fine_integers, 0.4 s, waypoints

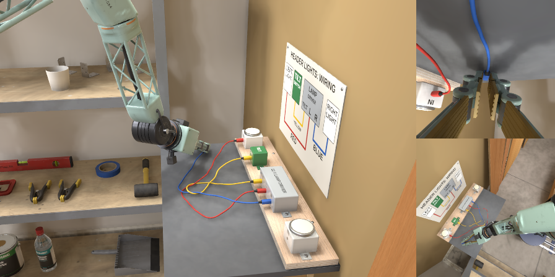R 825 614 28, 50 66 -56, -79 61 0, 10. Camera 694 -598 689, 11 88 -46, 99 -12 0
82479,61421,2787,-9816,19831,5199,1048

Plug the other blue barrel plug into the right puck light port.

82679,58723,9127,-9307,20082,4926,0
